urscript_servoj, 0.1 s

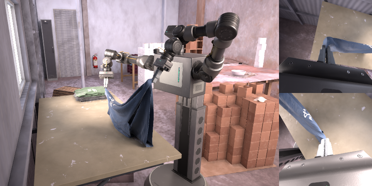R joints 130 90 -114 127 -68 15 -95, 415 -415 1054, 38 43 -82, 75 -66 0, 2. L joints 147 36 -111 133 -64 11 -8, 468 194 1215, 51 -15 -84, -28 -96 -1, 4. Torso joints 736. Base. Camera 1244 1032 1467, -60 -75 -27, -78 63 0
servoj([2.2691, 1.5751, -1.9845, 2.2249, -1.1807, 0.2668, -1.6569]) # right
rq_move(251) # right
servoj([2.5683, 0.6330, -1.9352, 2.3165, -1.1144, 0.1914, -0.1362]) # left
rq_move(246) # left
set_torso([0.736])
set_base([0.000, 0.000, 0.0000])

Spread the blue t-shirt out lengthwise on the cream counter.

servoj([2.2662, 1.5810, -1.9849, 2.2240, -1.1823, 0.2643, -1.6640]) # right
rq_move(255) # right
servoj([2.4951, 0.6157, -1.9528, 2.2904, -1.1021, 0.1002, -0.1590]) # left
rq_move(253) # left
set_base([0.000, 0.000, -0.0002])
